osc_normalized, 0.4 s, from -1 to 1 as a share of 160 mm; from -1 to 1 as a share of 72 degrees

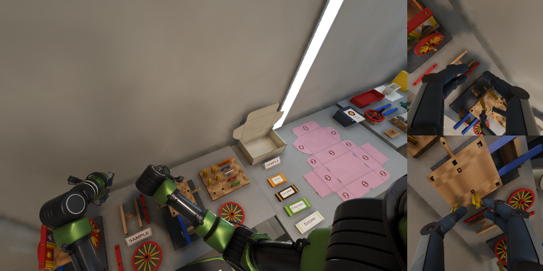R 441 91 1018, -7 -1 -100, -98 18 7, 29, tips 0 -24 145, 12 22 147, -12 22 146. L 443 299 1121, 32 14 -94, 84 -50 22, 26, tips 0 22 145, 12 -20 146, -12 -21 146. Base. Head -10 51. Camera 107 -12 1793, 61 -11 -78, -17 -98 0

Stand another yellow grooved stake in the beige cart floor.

[0.240, -0.487, -0.002, 0.017, -0.032, -0.013, 0.54, 0.000, 0.000, 0.000, 0.000, 0.000, 0.000, 0.000, 0.000, 0.000, 0.000, 0.003, -0.001, 0.000, 0.000, 0.000, 0.60, 0.000, 0.000, 0.000, 0.000, 0.000, 0.000, 0.000, 0.000, 0.000, 0.000, 0.000, 0.000, 0.000, 0.000]
